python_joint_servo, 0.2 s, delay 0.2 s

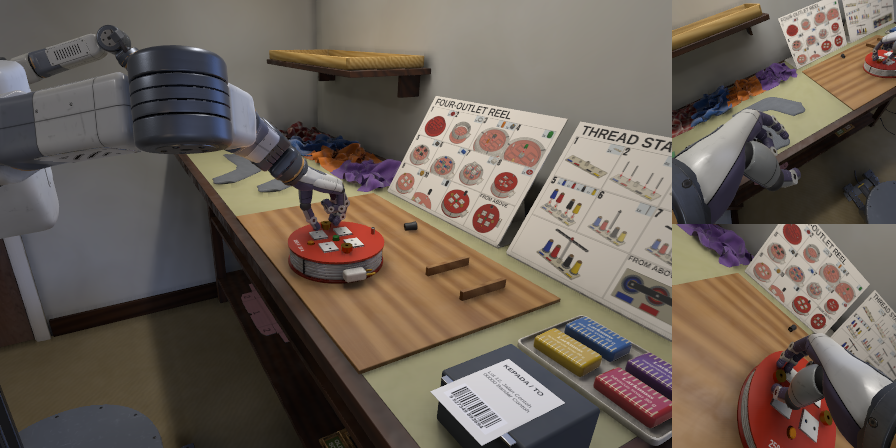R joints 112 53 -125 114 47 -52 81, 592 -235 870, 14 0 -99, 99 -1 14, 26, tips 15 27 124, 23 67 125, 6 67 125, -10 40 66, -21 39 60. L joints 67 97 -47 116 114 -67 16, 422 360 1030, -10 -36 -93, -97 23 2, 27, tips 15 -14 124, 21 -77 125, 6 -34 76, -9 -32 67, -20 -34 61. Torso joints 589. Base. Camera 162 -966 1225, 49 78 -39, 85 -53 0
right.servo_j([1.949, 0.930, -2.176, 1.987, 0.821, -0.901, 1.418])
right.gripper.move(0.026)
right.move_thumb(0.015, 0.027, 0.124)
right.move_index(0.023, 0.067, 0.125)
right.move_middle(0.006, 0.067, 0.125)
right.move_ring(-0.010, 0.040, 0.066)
right.move_little(-0.021, 0.039, 0.060)
left.servo_j([1.164, 1.684, -0.817, 2.025, 1.993, -1.175, 0.276])
left.gripper.move(0.027)
left.move_thumb(0.015, -0.014, 0.124)
left.move_index(0.021, -0.077, 0.125)
left.move_middle(0.006, -0.034, 0.076)
left.move_ring(-0.009, -0.032, 0.067)
left.move_little(-0.020, -0.034, 0.061)
torso.move(0.589)
base.move(0.000, 0.000, 0.000)

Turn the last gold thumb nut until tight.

right.gripper.move(0.017)
right.move_thumb(0.015, 0.031, 0.124)
right.move_index(0.023, 0.063, 0.125)
right.move_middle(0.006, 0.062, 0.125)
right.move_little(-0.022, 0.039, 0.059)
left.move_middle(0.006, -0.034, 0.077)
left.move_little(-0.019, -0.034, 0.062)
